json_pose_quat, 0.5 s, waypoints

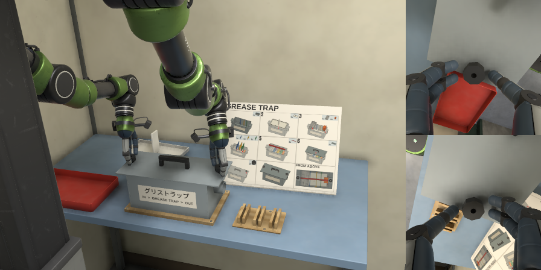R 606 -148 162, 6 3 -100, 85 53 6, 45, tips 0 -31 145, 12 30 146, -12 30 147. L 603 169 164, 6 2 -100, -95 -31 -7, 45, tips 0 32 145, 12 -31 146, -12 -31 146. Base. Camera -533 -536 831, 85 33 -42, 33 -94 -6
{"right": {"position": [0.606, -0.148, 0.162], "rotation": [0.018, 0.485, 0.874, 0.026], "gripper": 0.045, "thumb": [0.000, -0.031, 0.145], "index": [0.012, 0.030, 0.146], "middle": [-0.012, 0.030, 0.147]}, "left": {"position": [0.603, 0.169, 0.164], "rotation": [0.025, -0.810, 0.586, -0.022], "gripper": 0.045, "thumb": [0.000, 0.032, 0.145], "index": [0.012, -0.031, 0.146], "middle": [-0.012, -0.031, 0.146]}, "base": [0.000, 0.000, 0.000]}

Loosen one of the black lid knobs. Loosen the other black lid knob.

{"right": {"position": [0.605, -0.148, 0.163], "rotation": [0.022, 0.912, 0.410, 0.012], "gripper": 0.044, "thumb": [0.000, -0.031, 0.146], "index": [0.012, 0.031, 0.146]}, "left": {"position": [0.602, 0.169, 0.164], "rotation": [0.011, -0.296, 0.955, -0.025], "thumb": [0.000, 0.031, 0.145]}}
